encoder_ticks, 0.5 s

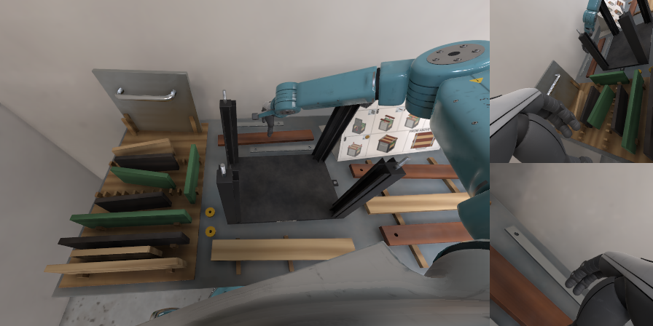R joints 99 38 -116 86 48 -50 83, 628 -242 64, 0 0 -100, 98 -18 0, 60, tips 15 10 125, 24 84 125, 7 84 125. L joints 56 100 -28 103 125 -77 -41, 402 437 341, 1 0 -100, -64 77 0, 37, tips 15 -21 124, 24 -73 126, 6 -73 125. Torso joints 240. Base. Head -16 56. Camera 165 -20 554, 54 -15 -82, -27 -96 0
3169,2480,727,3031,2594,1479,2997,60,15,10,125,24,84,125,7,84,125,2686,3181,1734,3221,3468,1169,1587,37,15,-21,124,24,-73,126,6,-73,125,240,0,0,2048,1868,2680

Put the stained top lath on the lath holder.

3127,2455,730,2989,2562,1494,3023,60,15,9,125,24,84,125,7,85,125,2687,3181,1735,3221,3469,1168,1587,38,16,-21,124,24,-73,125,6,-73,125,239,0,0,2048,1869,2680
